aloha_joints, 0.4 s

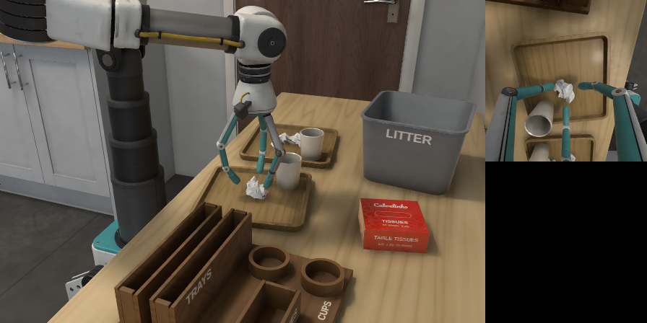R joints 66 60 -79 96 -103 81 63, 490 -294 47, -1 0 -100, -89 46 1, 58, tips 0 -35 199, 31 18 199, -31 18 199. Torso joints 406. Base. Camera 778 -1090 497, -33 84 -44, 93 36 -1
[1.145, 1.051, -1.378, 1.670, -1.805, 1.406, 1.091, 0.33, 0.000, -0.035, 0.199, 0.031, 0.018, 0.199, -0.031, 0.018, 0.199, 0.406, 0.000, 0.000, 0.000]

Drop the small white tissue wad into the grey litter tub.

[1.106, 1.035, -1.390, 1.645, -1.839, 1.356, 1.092, 0.25, 0.000, -0.027, 0.199, 0.025, 0.015, 0.199, -0.025, 0.015, 0.199, 0.406, 0.000, 0.000, 0.000]
